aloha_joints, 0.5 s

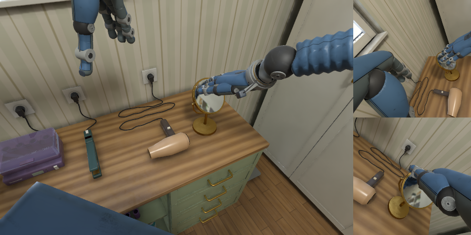R joints 111 17 53 96 75 30 -134, 706 33 233, 5 -6 -100, 70 72 -1, 43, tips 93 165 119, 46 224 161, 8 245 163, -30 231 155. L joints 156 71 57 134 93 80 -121, 489 349 538, 0 0 -100, -100 0 0, 154, tips 26 17 196, 37 -167 198, 7 -168 200, -22 -169 194. Torso joints 371. Camera 97 31 758, 68 24 -70, 33 -94 0
[2.718, 1.247, 1.003, 2.332, 1.615, 1.401, -2.105, 1.00, 0.026, 0.017, 0.196, 0.037, -0.167, 0.198, 0.007, -0.168, 0.200, -0.022, -0.169, 0.194, 1.936, 0.294, 0.922, 1.682, 1.307, 0.519, -2.338, 0.28, 0.093, 0.165, 0.119, 0.046, 0.224, 0.161, 0.008, 0.245, 0.163, -0.030, 0.231, 0.155, 0.371]

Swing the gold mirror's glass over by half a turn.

[2.719, 1.247, 1.004, 2.332, 1.618, 1.401, -2.105, 1.00, 0.026, 0.017, 0.196, 0.037, -0.167, 0.198, 0.007, -0.168, 0.200, -0.022, -0.169, 0.194, 1.845, 0.218, 0.915, 1.569, 1.235, 0.483, -2.293, 0.28, 0.092, 0.166, 0.119, 0.047, 0.229, 0.154, 0.008, 0.244, 0.163, -0.030, 0.231, 0.156, 0.370]
